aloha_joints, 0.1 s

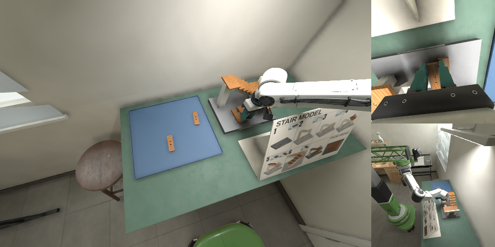R joints 72 86 -122 109 73 -61 44, 752 -220 67, 0 0 -100, 1 100 0, 28. Torso joints 565. Base. Head -17 60. Camera 506 175 609, 48 -15 -87, -29 -96 0
[1.256, 1.493, -2.134, 1.910, 1.279, -1.072, 0.767, 0.30, 0.565, 0.000, 0.000, 0.000, -0.299, 1.049]

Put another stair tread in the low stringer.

[1.256, 1.494, -2.134, 1.911, 1.280, -1.072, 0.765, 0.42, 0.565, 0.000, 0.000, 0.000, -0.299, 1.049]
